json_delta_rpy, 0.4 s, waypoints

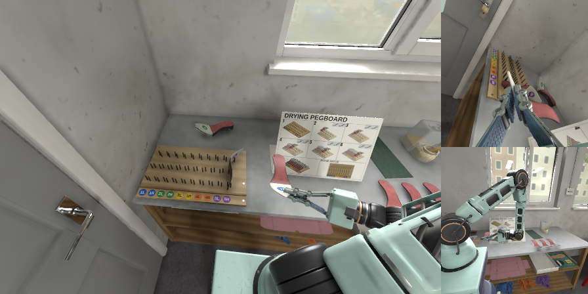R 309 -65 186, 36 89 -27, 64 -2 77, 3. Base. Head 6 49. Camera -2 143 757, 66 7 -75, 10 -99 0

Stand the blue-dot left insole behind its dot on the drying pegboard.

{"arm": {"position": {"x": -0.2, "y": 0.0, "z": 0.2}, "rotation": {"roll": -0.1, "pitch": -0.1, "yaw": 0.0}, "grip": 0.00}, "base": {"forward": 0.1, "left": 38.7, "turn_left": 0.0}, "head": {"pan": -0.2, "tilt": -0.1}}
